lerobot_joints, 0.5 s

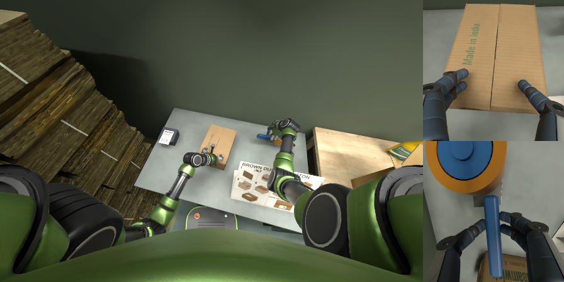R joints 24 22 67 25 -56 149, 621 -403 112, 0 11 -99, -100 -2 0, 17, tips 0 -18 145, 12 16 147, -12 16 146. L joints -24 -11 103 40 -59 68, 482 -11 144, 63 -16 -76, -33 -94 -7, 84, tips 0 50 145, 12 -49 147, -12 -52 146. Torso joints 754. Base. Head 0 60. Camera 98 -1 963, 50 0 -87, 0 -100 0
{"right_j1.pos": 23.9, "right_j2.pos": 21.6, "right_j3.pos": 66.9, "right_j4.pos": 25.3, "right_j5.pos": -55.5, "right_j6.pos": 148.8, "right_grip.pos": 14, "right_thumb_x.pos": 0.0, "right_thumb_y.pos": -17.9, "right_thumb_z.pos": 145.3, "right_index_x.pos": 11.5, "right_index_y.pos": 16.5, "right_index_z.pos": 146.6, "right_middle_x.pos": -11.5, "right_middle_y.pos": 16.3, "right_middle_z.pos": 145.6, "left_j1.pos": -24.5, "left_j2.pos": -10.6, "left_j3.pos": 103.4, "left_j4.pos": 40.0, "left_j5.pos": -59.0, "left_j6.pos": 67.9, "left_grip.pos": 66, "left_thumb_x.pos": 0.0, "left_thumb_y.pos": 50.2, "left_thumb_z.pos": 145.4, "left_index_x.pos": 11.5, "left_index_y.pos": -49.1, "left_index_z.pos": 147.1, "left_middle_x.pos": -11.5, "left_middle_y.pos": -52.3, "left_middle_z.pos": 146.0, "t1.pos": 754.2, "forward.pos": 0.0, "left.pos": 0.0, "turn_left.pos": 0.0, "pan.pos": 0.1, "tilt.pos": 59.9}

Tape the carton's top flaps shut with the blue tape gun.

{"right_j1.pos": 27.1, "right_j2.pos": 24.0, "right_j3.pos": 77.7, "right_j4.pos": 15.6, "right_j5.pos": -64.5, "right_j6.pos": 148.2, "right_grip.pos": 2, "right_thumb_x.pos": 0.0, "right_thumb_y.pos": -5.1, "right_thumb_z.pos": 140.3, "right_index_x.pos": 11.5, "right_index_y.pos": 8.4, "right_index_z.pos": 143.0, "right_middle_x.pos": -11.5, "right_middle_y.pos": 7.5, "right_middle_z.pos": 143.6, "left_j1.pos": -24.7, "left_j2.pos": -10.4, "left_j3.pos": 102.3, "left_j4.pos": 39.5, "left_j5.pos": -58.5, "left_j6.pos": 68.1, "left_grip.pos": 66, "left_thumb_x.pos": 0.0, "left_thumb_y.pos": 50.9, "left_thumb_z.pos": 145.7, "left_index_x.pos": 11.5, "left_index_y.pos": -49.5, "left_index_z.pos": 147.1, "left_middle_x.pos": -11.5, "left_middle_y.pos": -49.5, "left_middle_z.pos": 147.1, "t1.pos": 753.7, "forward.pos": 0.0, "left.pos": 0.0, "turn_left.pos": 0.0, "pan.pos": 0.1, "tilt.pos": 59.9}
